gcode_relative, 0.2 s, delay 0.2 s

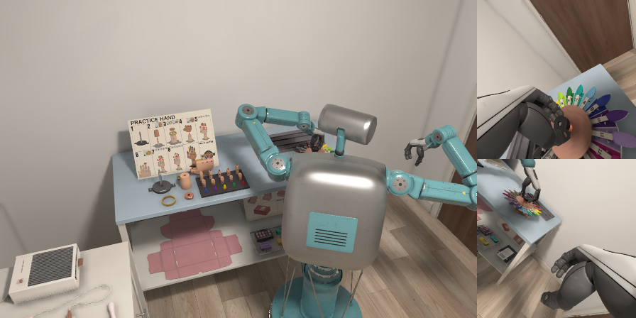R 399 -344 164, -1 0 -100, 86 51 -1, 40, tips 15 20 125, 24 75 125, 7 74 125. L 521 98 93, 0 1 -100, -81 59 0, 24, tips 16 -26 124, 24 -66 126, 6 -65 125. Base. Camera -1191 83 1221, 79 20 -58, 23 -97 -2

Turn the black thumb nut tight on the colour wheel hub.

T2 G91 G1 X-0.7 Y-1.1 Z-0.9 A0.1 B-0.2 C-18.6 S9.4
